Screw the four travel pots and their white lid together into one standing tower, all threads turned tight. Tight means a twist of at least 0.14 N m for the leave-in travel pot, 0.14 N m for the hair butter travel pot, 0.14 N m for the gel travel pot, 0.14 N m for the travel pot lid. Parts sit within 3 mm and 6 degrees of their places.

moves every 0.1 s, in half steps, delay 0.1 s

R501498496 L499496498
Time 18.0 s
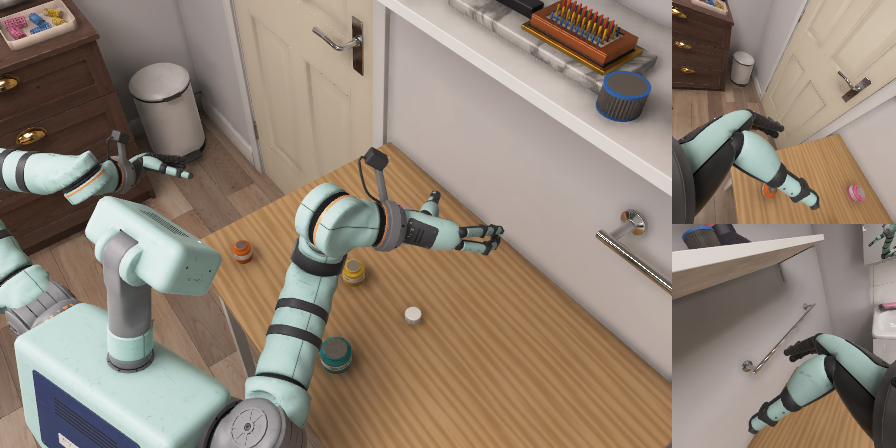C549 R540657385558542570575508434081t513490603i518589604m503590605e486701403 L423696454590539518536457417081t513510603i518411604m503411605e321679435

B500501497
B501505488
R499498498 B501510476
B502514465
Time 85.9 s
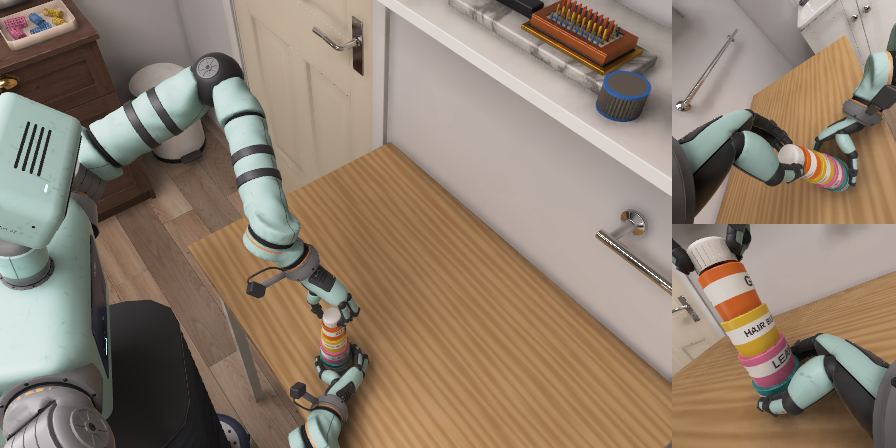C549 R491760389468537587594500535052t514508605i519572605m504573605e458724277 L491724388499600501411499545025t513481604i518443604m503442605e445653463

L499500503498542501500t500501500i500499500m500499500
L501498502498516501500t499501500i500498500m500498500
Lt499502500i500498500m500497500
L498498501t499504500i500496500m500495500
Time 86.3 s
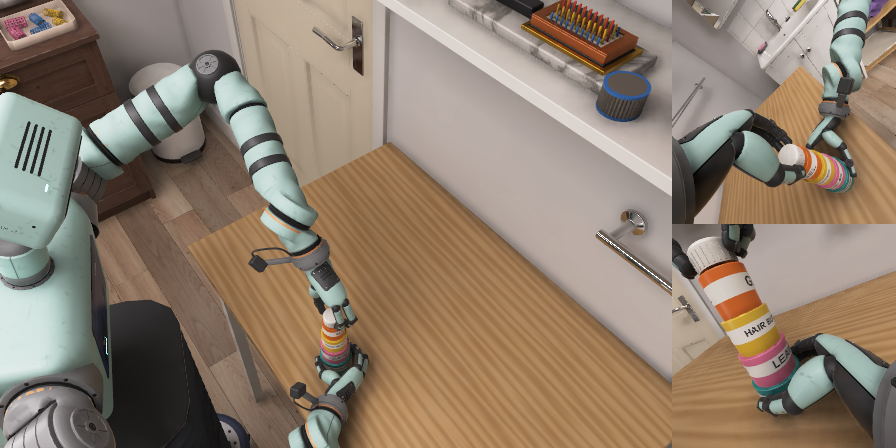C549 R491760389468537587594500535052t514508605i519572605m504573605e458724277 L491724388500600501431500573030t513483605i518441605m503440605e444655467

Lt499505500i500495500
Lt500503500
L498498501500488500500t500501500i500497501
L498500501500452500500t500499500m500499500e505498490
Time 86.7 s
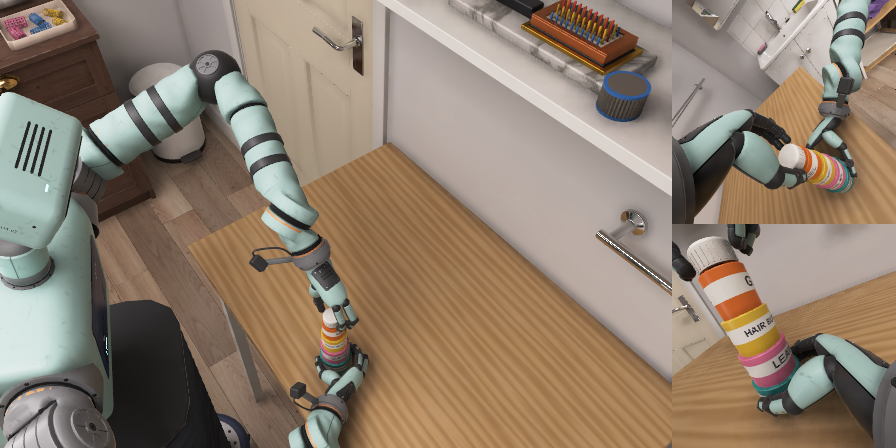C549 R491760389467537587594500535052t514508605i519572605m504573605e458724277 L491724388500600500431500573039t513487605i518437605m503436605e444655467

L498498501500418500500
L500496500500402500500
L502496499500398500500
L502496499501396497500
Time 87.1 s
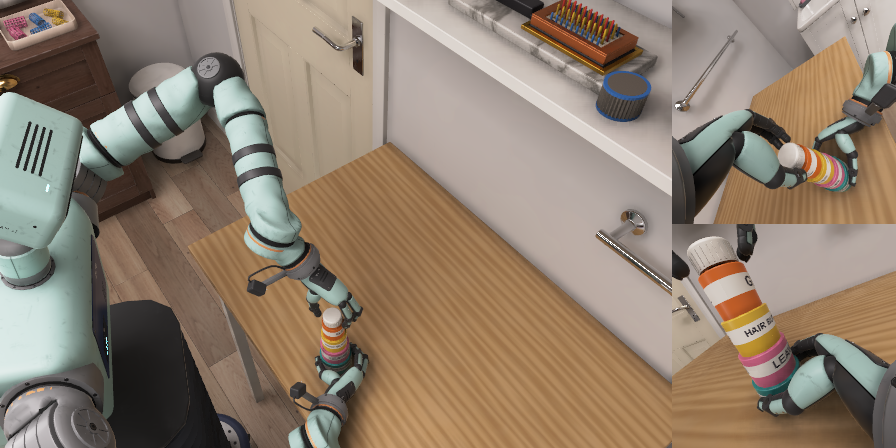C549 R491760389468537587594500535052t514508605i519572605m504573605e458724277 L491725388499600500404499528039t513487605i518435606m503435605e446653461

L500496500501396497500
L501496502502398499500
L499496503503396501500
L497496503502396499500
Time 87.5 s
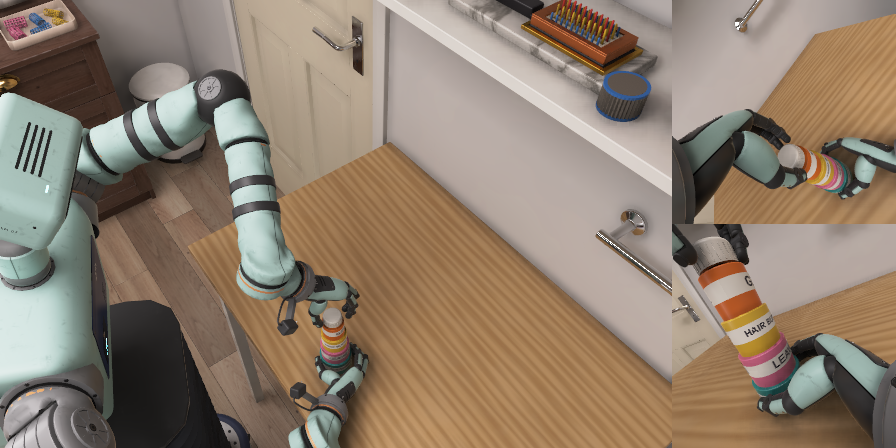C549 R491760389467537587594500535052t514508605i519572605m504573605e458725277 L492724388500600499413499451039t513487605i518435606m503435605e450649442

L497496503502398499500
L497498503502398499500
L497498503502398499500e508536445
L497498503501398502500
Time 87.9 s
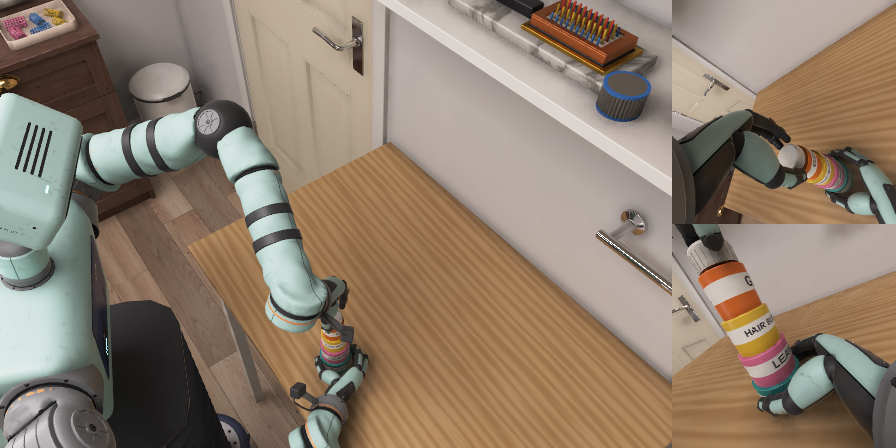C549 R491760389467537587594500535052t514508605i519572605m504573605e458725277 L492724389500600500474500403039t513487605i518435606m503435605e452652426

L497498503500398500500
L497498503500398500500
L497498503500400500500
L494498502500400500500
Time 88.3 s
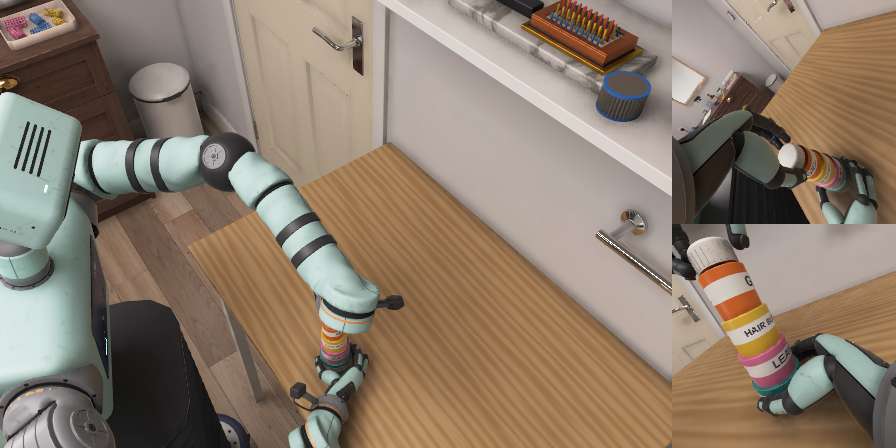C549 R491760389467537587594500535052t514508605i519572605m504573605e458724277 L492724389500600500551500414039t513487605i518435606m503435605e454660418

L494496502500400500500
L495496504500400500500e515546539
L495498504500400500500
L495500504500400500500
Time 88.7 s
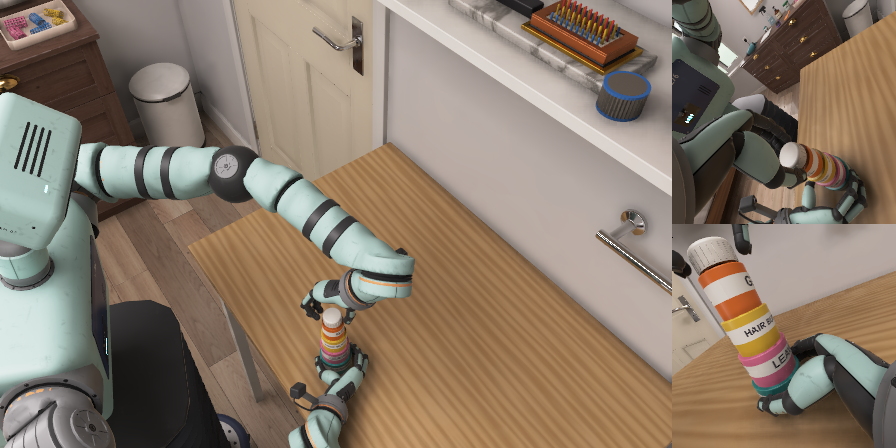C549 R491760389467537587594500535052t514508605i519572605m504573605e458724277 L492724389500600500597500475039t513487605i518435606m503435605e456669422

L494498502500398500500
L496496501498398501500
L498496501497402499500t500496500i500505500m500503500
L498496501499418498500t500495500i500506500m500505500
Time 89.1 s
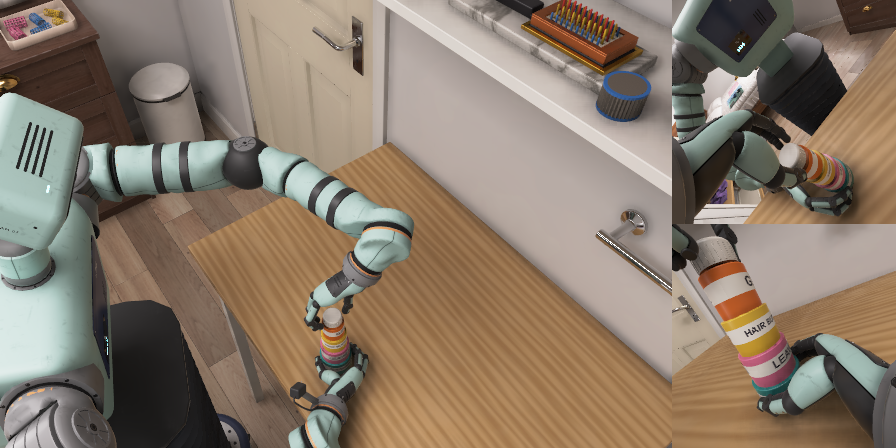C549 R491760389467537587594500535052t514508605i519572605m504573605e458725277 L491724389499600501586500551039t513487605i518435606m503435605e456682442

L498496501497440499500t500495500i500506500
L497496499497470499500t500495500i500506500m500505500
L498498501t500495500i500502500m500504501
L498498501t500500499m500505500
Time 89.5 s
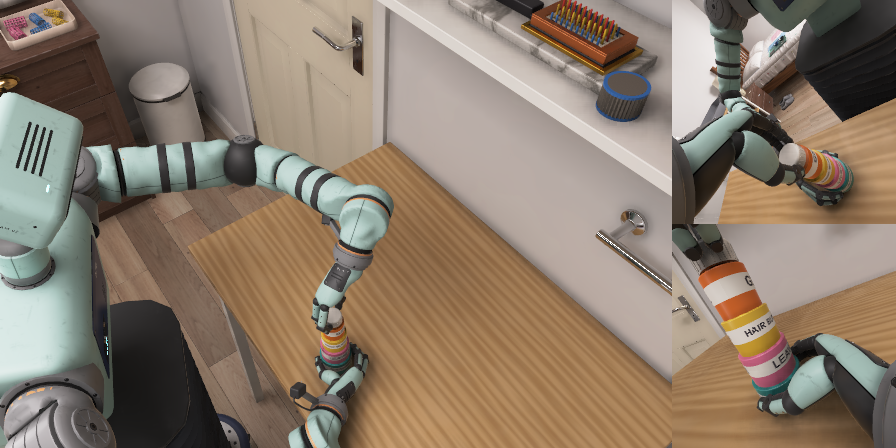C549 R491760389468537587594500535052t514508605i519572605m504573605e458724277 L491724389500600500554500584029t513482605i518441606m503440605e452692453

Lt500497499i500505499m501500500
L498498501500512500500t501489497i499510497m501502498
L499500503500546500500t502480495i499514496m501504498
L499500503500580500500t502478494i499515496m500506498
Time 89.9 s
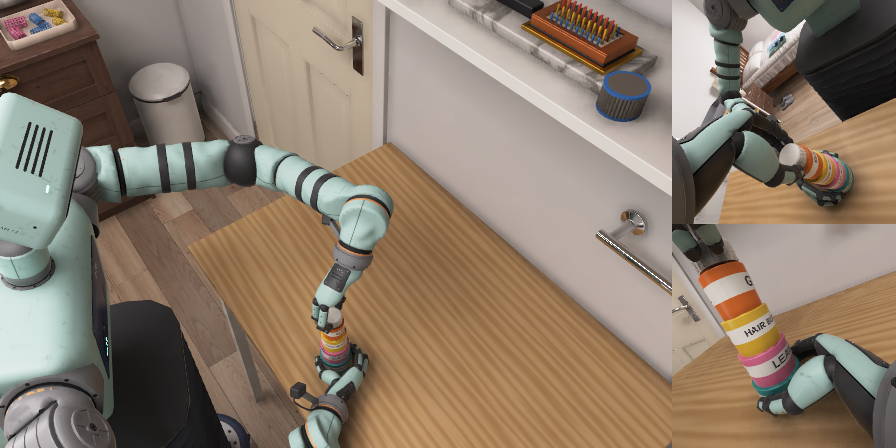C549 R491760389467537587594500535052t514508605i519572605m504573605e458725277 L491724389500600500557500582028t513482604i518442606m504441605e452691453

L498498501499596498500t501480495
L498498501499600498500t501479494i499515495m500506498
L498498501502600499500
L498498501502600499500
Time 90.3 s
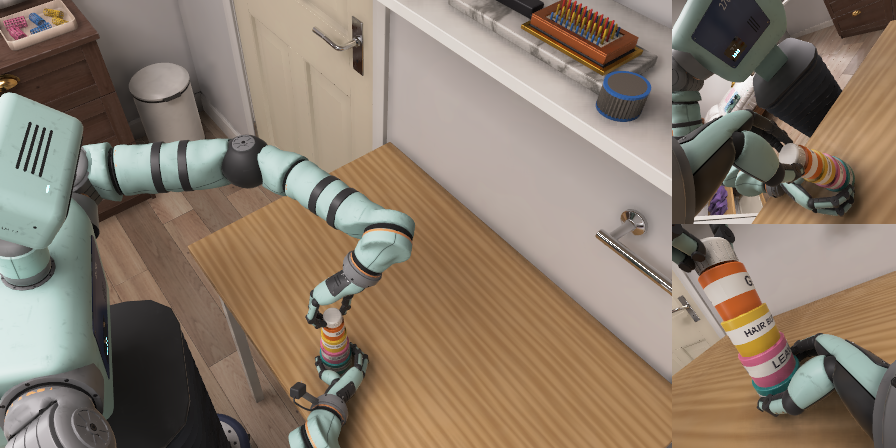C549 R491760389468537587594500535052t514508605i519572605m504573605e458725277 L491724389500600499596500527026t513481604i518443606m503442605e456676436

L498498501501600497500
L498498501501600497500
L499498503502600499500
L499498503502602499500e493470485
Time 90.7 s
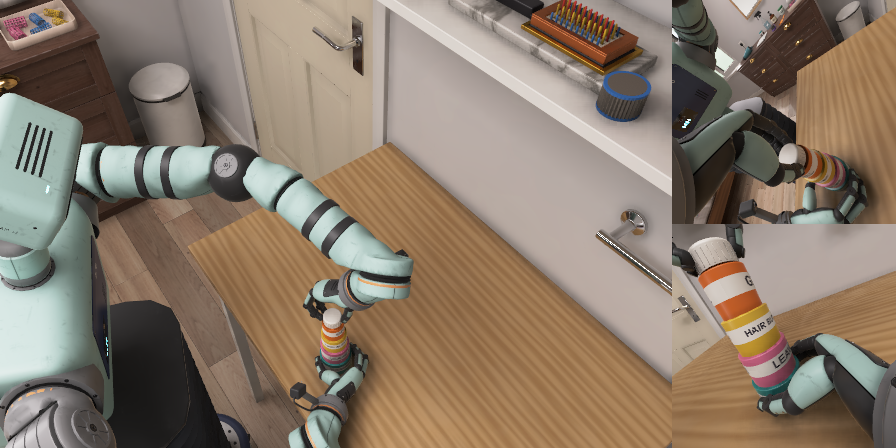C549 R491760389467537587594500535052t514508605i519572605m504573605e458725277 L492724389500600499589499453026t513481604i518443605m503442605e455666419

Rt501532493i498478496m501489498 L498498501500602500500
L498498501500600500500
L498498501499598498500
L498498501499600498500
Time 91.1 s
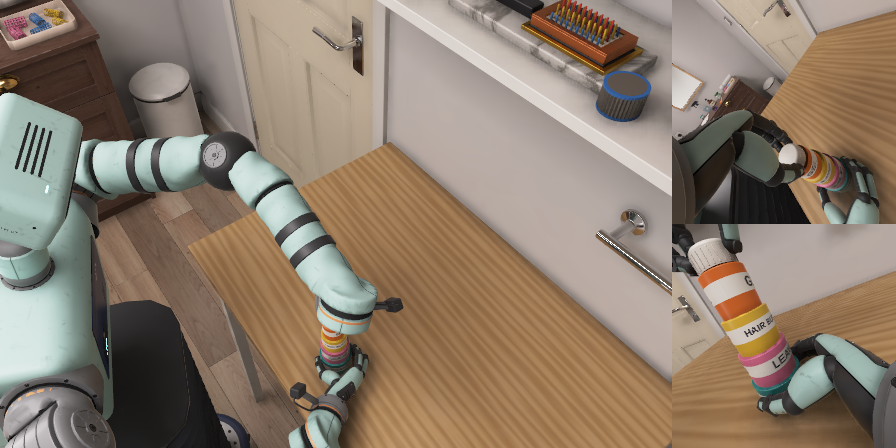C549 R491760389467537587594500535052t514508605i518572605m505573605e458725277 L492724389500600500530500405025t513481604i518443605m503442605e453658420

L498498501500600500500
L498498501500598500500e495478552
L498498501500598500500
L498498501500598500500
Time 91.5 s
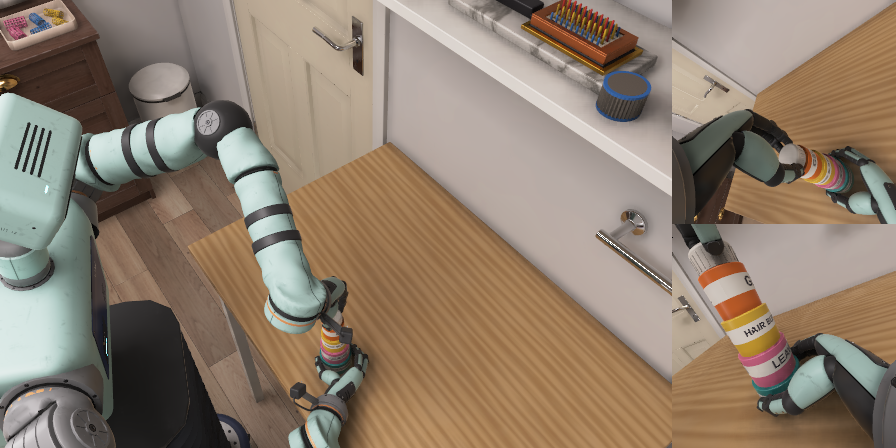C549 R491760389468537587594500535052t514508605i518572605m505573605e458725277 L492724389500600500454500411025t513481604i518443605m503442605e452651429

L498498501498598501500
L496498501498598501500e489508590
L497498503498598501500
L499498503498598501500
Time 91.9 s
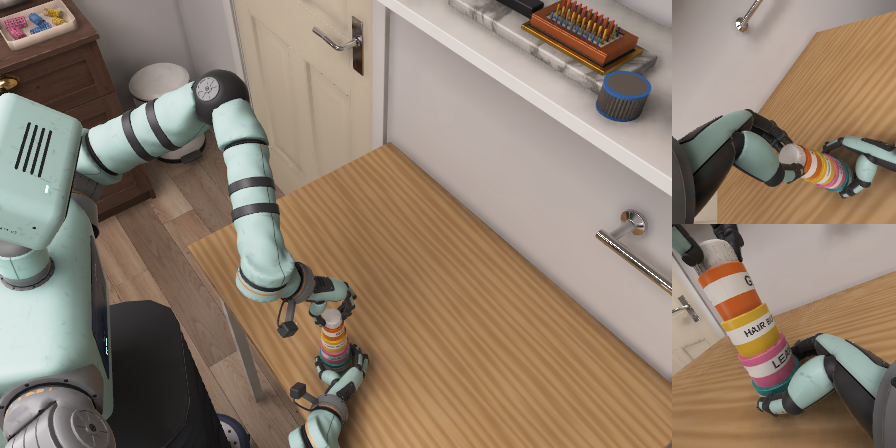C549 R491760389468537587594500535052t514508605i518572605m505573605e458725277 L492724388500600501405500468025t513481604i518443605m503442605e450649446

L499498503498600501500
L497498503498596501500
L499498503498586501500
L501498502498570501500t497480494i500515496
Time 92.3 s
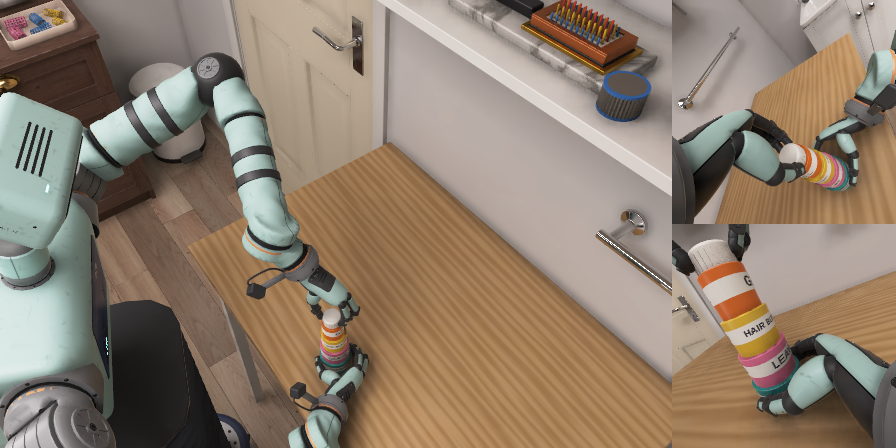C549 R491760389468537587594500535052t514507605i518571605m505573605e458725277 L491724388500600501409499542025t515480604i517443605m503442605e445653463

L501498502496546501500
L501498504496524501500
L501500504498510501500t495481494i499510497m501508498
L501500504t497481494m501510497
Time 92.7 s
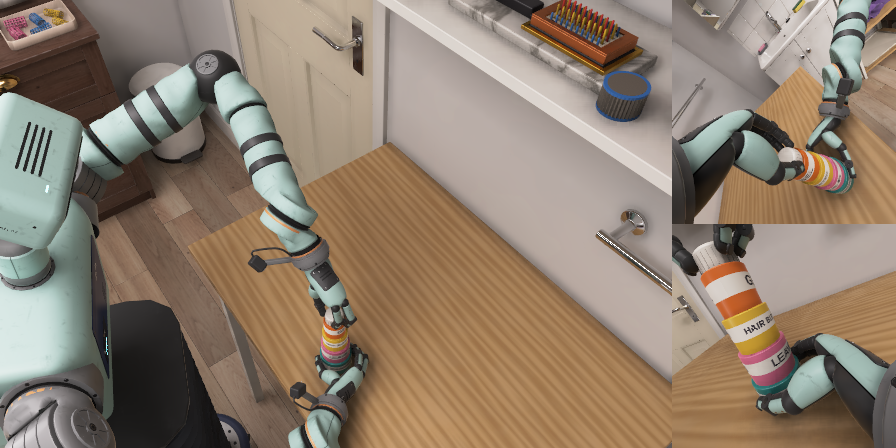C549 R491760389468537587594500535052t516508605i518572605m505573605e458725277 L491724388501600500432500573020t514478604i518448604m503441605e443655467

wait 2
Lt498488497i500505499m501507498
Lt500497500i500501500m500502500
Rt497532493m499489498 Lt500501500i500499500m500499500
Lt500501500i500499500m500498500
Lt499501500i500498500m500498500
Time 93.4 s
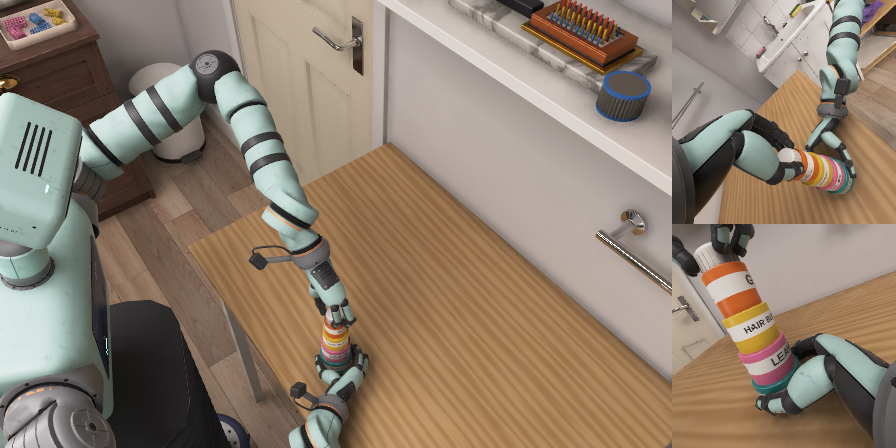C549 R491760389468537587594500535052t516508605i518572605m504573605e459724277 L491724388501600500433501575023t514480604i518447605m503440605e443655467

Lt499502500i500498500m500497500
Lt499507500i500490500m500494500
Lt498509500i499486500m500493500
Lt498509500i499485500m500496500
Lt499504500i499493500
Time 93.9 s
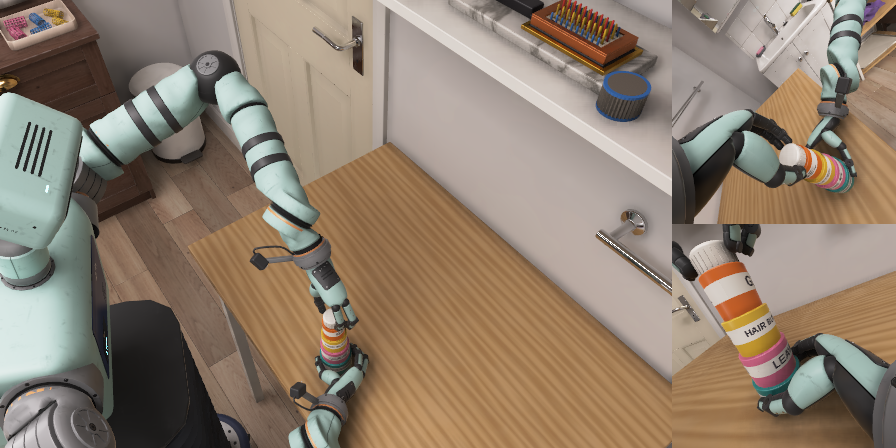C549 R491760389467537587594500535052t514508605i518572605m504573605e458724277 L491724388500600500433500574037t513486605i518438605m503434605e443655467

Li500499500
Lt500499500i500503500
L498498501500490500500
L498498501501462502500
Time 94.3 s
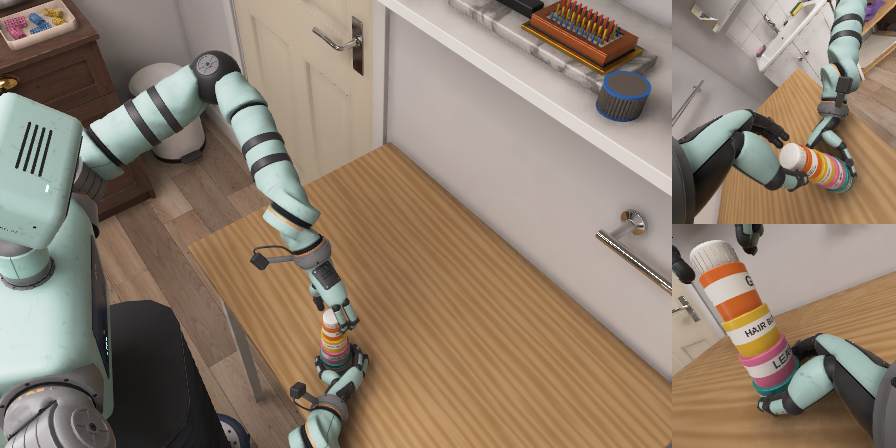C549 R491760389468537587594499535052t513508605i518572605m504573605e458725277 L491725389500600500433500574045t512490605i518432605m503432605e443655467

L498498501503438501500
L499496498502428499500
L499496498499424498500
L500498500499422498500
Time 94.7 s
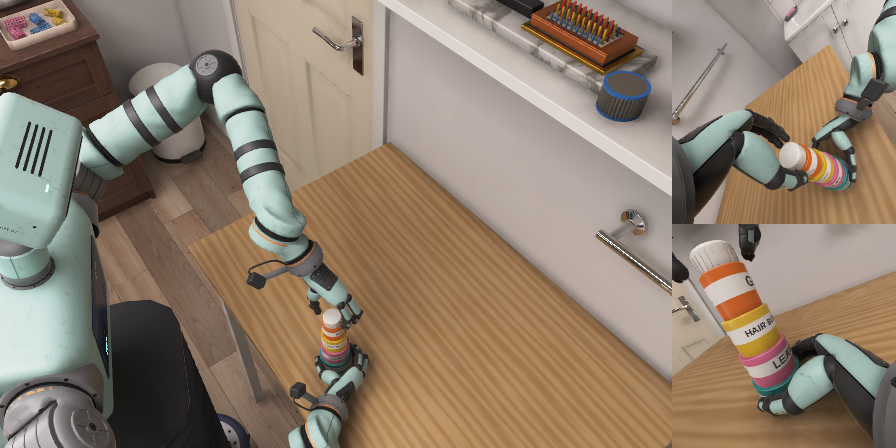C549 R491760389468537587594499535052t513508605i518572605m504573605e458725277 L491725389499600500409499541044t512489605i518433605m503432605e445652463

L500498500502426499500
L498496501502438499500
L498498501502454499500
L499498503502478499500
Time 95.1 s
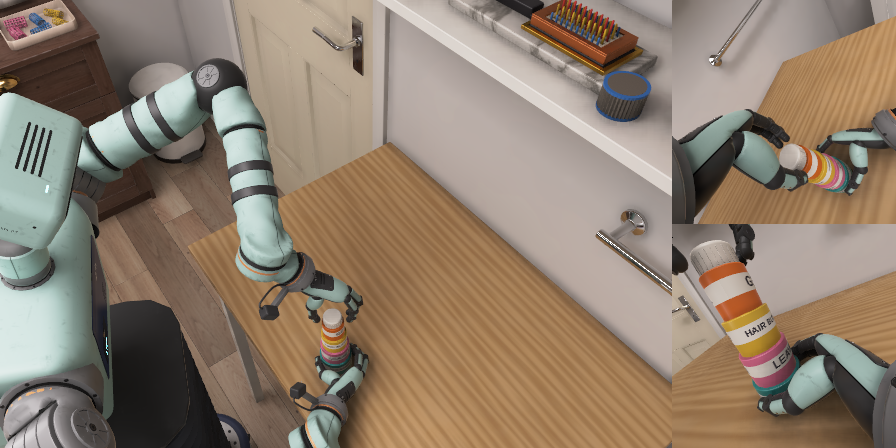C549 R491760389467537587594499535052t513508605i518572605m504573605e458725277 L492724388500600499401500488044t512489605i518433605m503432605e448649451

hold
L496498501500500500500
hold
Lt500496500i500504500m500504500
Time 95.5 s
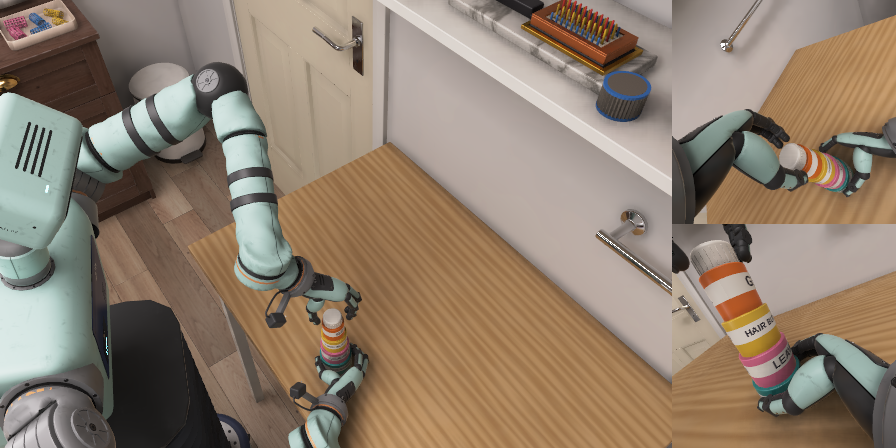C549 R491760389468537587594499535052t513508605i518572605m504573605e458725277 L492725389500600500402500478044t512489605i518433605m503432605e449648448

Lt500495500i500505500m500505500
L496496501t500495500i500505500m500505500
Lt500495500i500504500m500505500
Lt500496500i500504500m500505500
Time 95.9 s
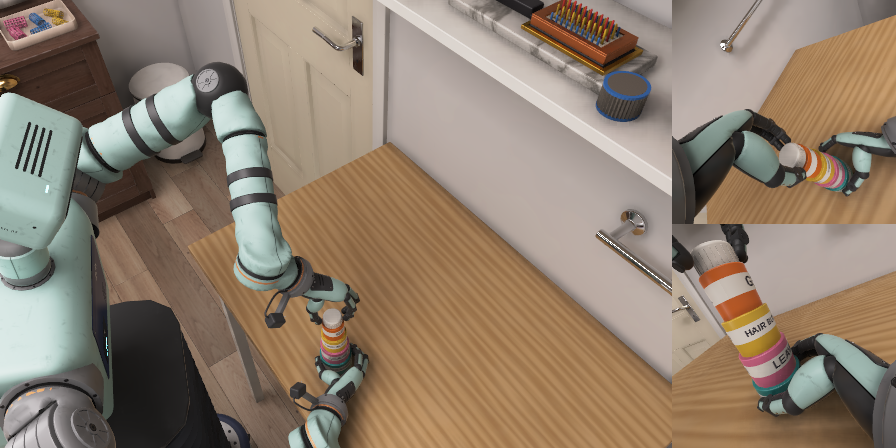C549 R491760389468537587594499535052t513508605i518572605m504573605e458725277 L491724388500600500402500478034t513484605i517438605m503437605e449648448

L498498501t500496500i500504500m500505500
Lt500496500i500499500m500505500
L498498501500506500500t500494499i500503500m500502499
L498498501500526500500t501486496i500508498m501504498
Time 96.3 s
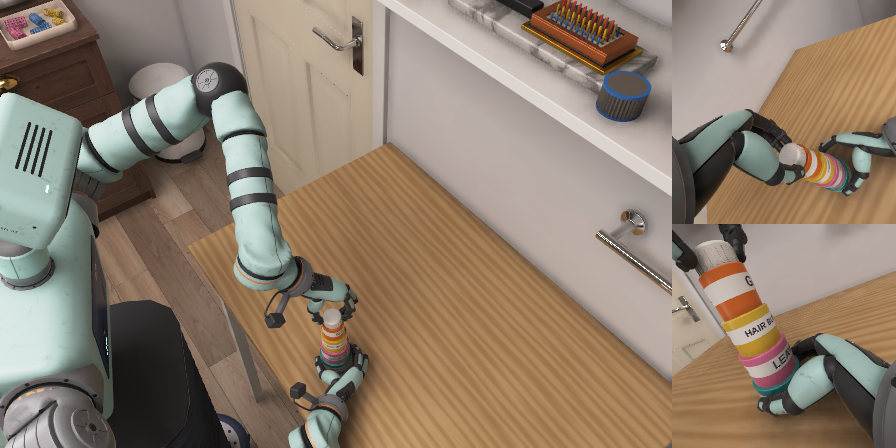C549 R491760389468537587594499535052t513508605i518572605m504573605e458725277 L491724388500600500402500479029t513482605i518440605m503441606e449648448

L498498501500542500500t501483495i500511497m501506497
L496498501500546500500t501486496i500508498m501505498
L498498501498544501500t499484496i500511498m500507498
L498496501498540501500t497482495i500513497
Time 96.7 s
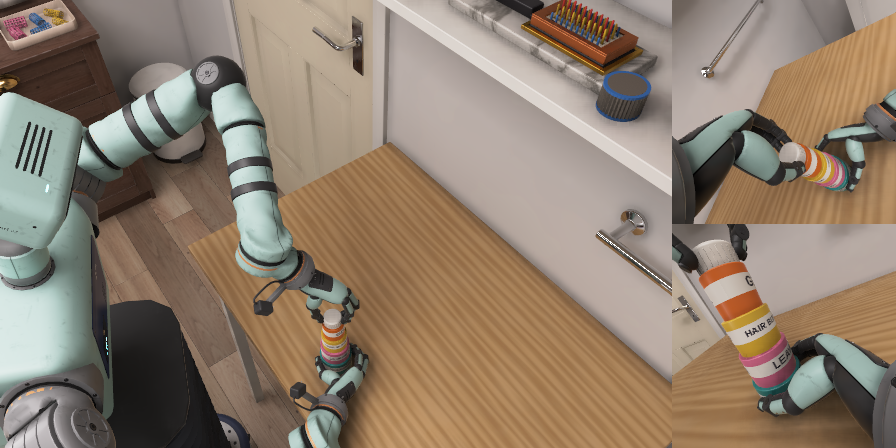C549 R491760389468537587594499535052t514508605i518572605m504573605e458725277 L491725388500600501400500509026t516479604i518441605m503442605e447649454

L498496501500530500500t496481495i499513497m501508498
L498498501500516500500t496481494
Lt495481494
hold
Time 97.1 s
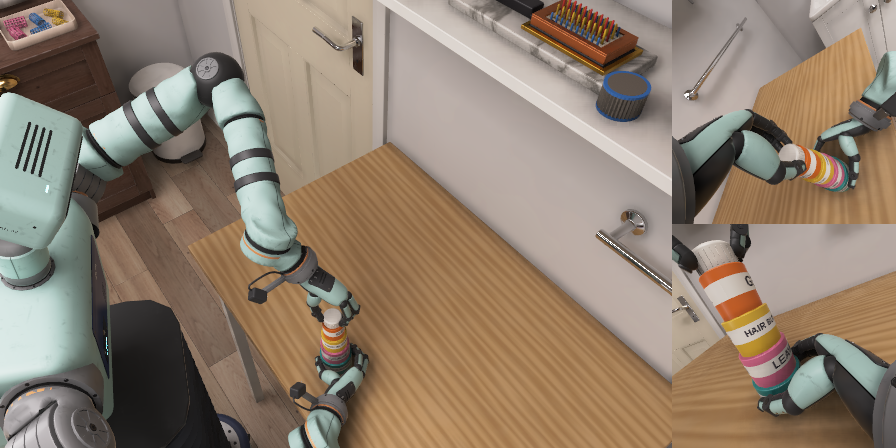C549 R491760389468537587594499535052t514508605i518572605m504573605e458725277 L491724388500600500404500527024t517479604i517442605m503442605e446651459

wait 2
R498498501t498529495i500480498m500490499 L499498503500494500500t497483495i500511497
R498496501t499513499i500491500m500495500 L499498503500490500500t497492498i500505499m500503499
R498496501t501500500i500501500m501500500 L496498501500494500500t500501500i500499500m500499500
Rt501499500m500501500 L496496501
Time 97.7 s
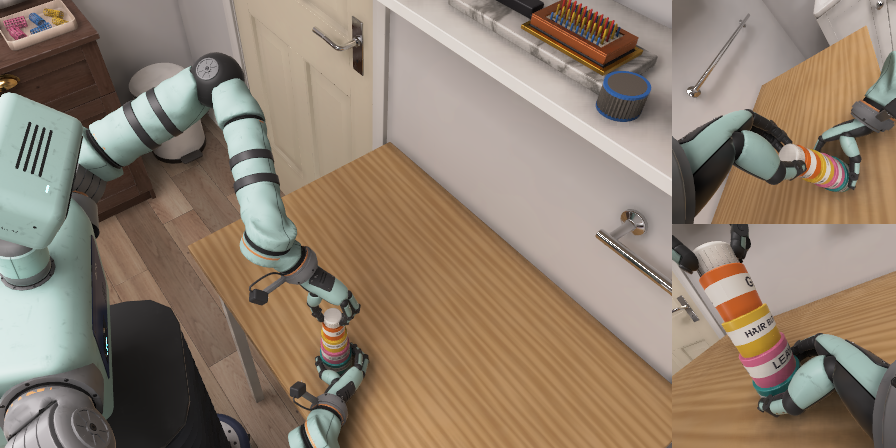C549 R491760389468538587594500535053t513507605i518572605m504573605e458725277 L492724388500600500403500522025t517479604i517442605m503442605e446651459

R496496501500500500500t500499500i500502500m500502500 L496492501t500501500i500498500m500498500
Rt500499500i500502500m500502500 L496484501t499502500i500498500m500498500
R497496499t500497500i500504500m500504500 L498474501t500503500i500496500m500496500
R500494494t500491499i500508500m500509500 L499466503t498509500i500491500m500491500
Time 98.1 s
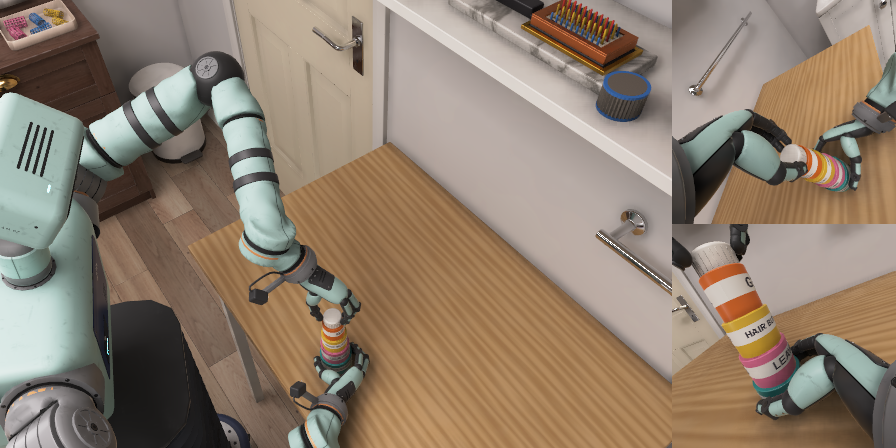C549 R491759389468538587594500535058t513505605i518575605m504575605e458724277 L491723388500600500402500522029t517481604i517439605m503439605e446650459

R503490484t500488500i500512500m500513500 L502460508t497514500i500487500m501487500
R509486474t500487499i500511499m499511500 L506458513t497518500i500483500m501484500
R513482462 L511458522t497513500i500488500
R515478455 L516458531
